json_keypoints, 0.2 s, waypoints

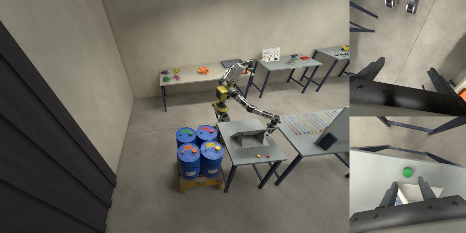R 209 -739 82, -8 -2 -100, 20 -98 0, 50. L 470 168 385, 0 0 -100, 0 100 0, 110. Base. Camera -1139 -1664 1532, 14 74 -66, 96 -26 -9
{"right": {"points": [218.9, -737.0, 201.6, 202.0, -704.8, 82.0, 215.7, -773.2, 82.0]}, "left": {"points": [469.3, 168.3, 505.4, 469.5, 233.4, 385.5, 469.5, 103.4, 385.4]}, "base": [0.0, 0.0, 0.000]}

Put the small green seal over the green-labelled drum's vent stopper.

{"right": {"points": [220.0, -737.6, 194.6, 202.9, -705.2, 75.1, 216.7, -773.6, 74.9]}, "left": {"points": [469.4, 168.3, 505.4, 469.6, 233.4, 385.4, 469.6, 103.4, 385.3]}}
